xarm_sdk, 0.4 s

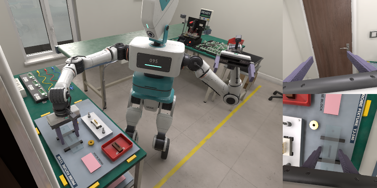R 596 -314 34, 0 0 -100, 83 -56 0, 64. L 371 363 405, 98 -20 -7, -19 -98 2, 128. Base. Camera 1069 112 716, -80 -15 -58, -23 97 7
right.set_servo_cartesian([595.9, -313.6, 34.1, -180.0, -0.2, 55.8])
right.set_gripper_position(422)
left.set_servo_cartesian([371.0, 362.8, 405.2, 166.4, -85.8, 2.3])
left.set_gripper_position(850)
base.move(0.0, 0.0, 0.0)

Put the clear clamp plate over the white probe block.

right.set_servo_cartesian([595.9, -313.7, 35.1, -179.9, -0.2, 55.8])
right.set_gripper_position(263)
